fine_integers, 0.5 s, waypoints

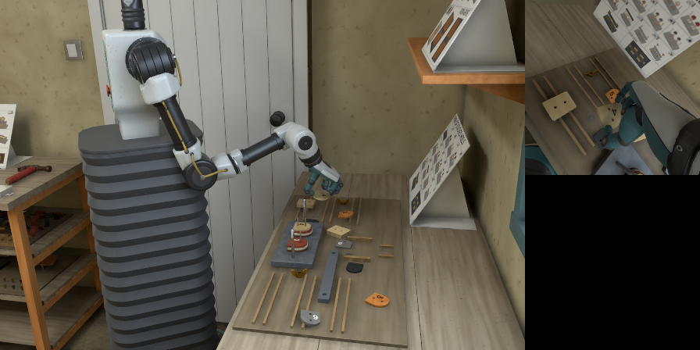R 490 -194 887, -12 17 -98, 99 -10 -13, 33, tips 16 14 110, 16 79 109, 6 45 63, -10 42 56, -22 41 51. Base. Camera -143 -1591 1486, 28 90 -32, 95 -31 -4
49010,-19365,88665,-21902,-19579,-363,3349,1560,1378,10962,1565,7932,10898,621,4523,6306,-1003,4202,5621,-2178,4112,5093,0,0,0

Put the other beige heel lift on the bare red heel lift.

43613,-25708,93215,-15058,-26062,371,1830,1603,1998,10842,1643,7323,10769,623,4499,6327,-1051,4153,5674,-2140,4114,5083,0,-21,-2
